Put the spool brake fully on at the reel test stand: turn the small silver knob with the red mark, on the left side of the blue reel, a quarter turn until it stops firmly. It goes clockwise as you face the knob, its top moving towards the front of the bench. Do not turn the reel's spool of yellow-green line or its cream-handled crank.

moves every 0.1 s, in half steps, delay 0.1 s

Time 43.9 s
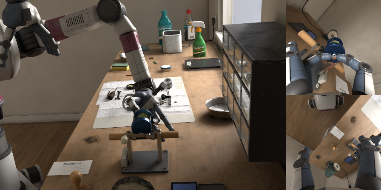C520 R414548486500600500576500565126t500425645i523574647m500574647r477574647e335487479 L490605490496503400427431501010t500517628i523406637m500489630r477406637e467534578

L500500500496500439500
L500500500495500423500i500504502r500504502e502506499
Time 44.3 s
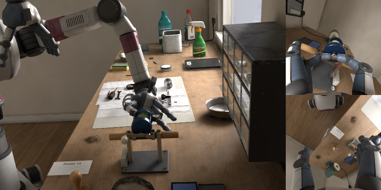C520 R414548486500600500576500565126t500425645i523574647m500574647r477574647e335487479 L491605490497502400404472502010t500516628i523413641m500488630r477413641e467534579

L500500500494500404500i500505502r500505502e502508496
L500500500494500404500
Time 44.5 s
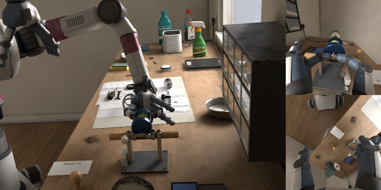C520 R414548486500600500576500565126t500425645i523574647m500574647r477574647e335487479 L491605490498500400400506502010t500516628i523416642m500488630r477416642e467535579

L500502500493500410500
L500502500493500414500i500504502r500504502e501508492
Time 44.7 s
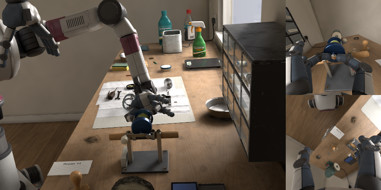C520 R414548486500600500576500565126t500425645i523574647m500574647r477574647e335487479 L491605490497498400408540502010t500516628i523419643m500488630r477419643e467536578

L500502500493500421500
L499502498495500430500
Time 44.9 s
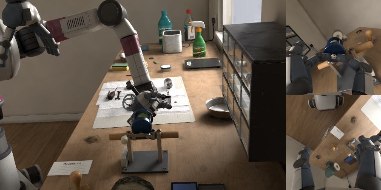C520 R414548486500600500576500565126t500425645i523574647m500574647r477574647e335487479 L490604490496496400425566501010t500516628i523420644m500488630r477420644e467537578

L500502500497500441500
L498502501497500451500
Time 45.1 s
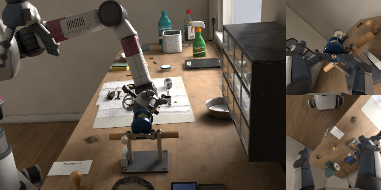C520 R414548486500600500576500565126t500425645i523574647m500574647r477574647e335487479 L490604490495495400442582499010t500516628i523422645m500488630r477422645e467537577

L498502501498500472500
L497502500500500490500
